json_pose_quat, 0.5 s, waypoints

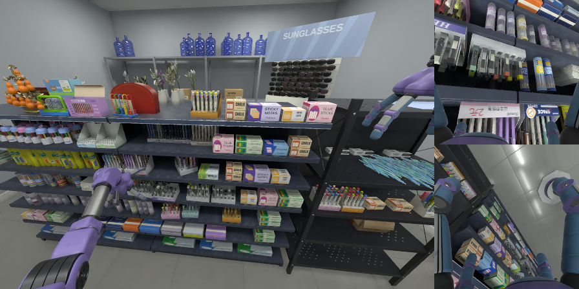R 432 -662 1404, 0 0 -100, 0 100 0, 195, tips 0 -110 179, 109 0 179, 0 109 179, -109 0 179. L 907 423 929, 64 8 -77, -63 63 -46, 195, tips 0 137 159, 138 0 162, 0 -139 161, -138 0 162. Camera 111 -15 1562, 89 -15 -43, -16 -99 0
{"right": {"position": [0.432, -0.662, 1.404], "rotation": [0.000, 0.000, -1.000, 0.001], "gripper": 0.195, "thumb": [0.000, -0.110, 0.179], "index": [0.109, 0.000, 0.179], "middle": [0.000, 0.109, 0.179], "ring": [-0.109, 0.000, 0.179]}, "left": {"position": [0.907, 0.423, 0.929], "rotation": [0.324, -0.414, 0.844, -0.112], "gripper": 0.195, "thumb": [0.000, 0.137, 0.159], "index": [0.138, 0.000, 0.162], "middle": [0.000, -0.139, 0.161], "ring": [-0.138, 0.000, 0.162]}}

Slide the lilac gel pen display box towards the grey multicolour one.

{"right": {"rotation": [0.000, 0.000, -1.000, 0.000]}, "left": {"position": [0.916, 0.406, 0.923], "rotation": [0.327, -0.413, 0.843, -0.112], "thumb": [0.000, 0.136, 0.159], "middle": [0.000, -0.137, 0.162], "ring": [-0.138, 0.000, 0.161]}}
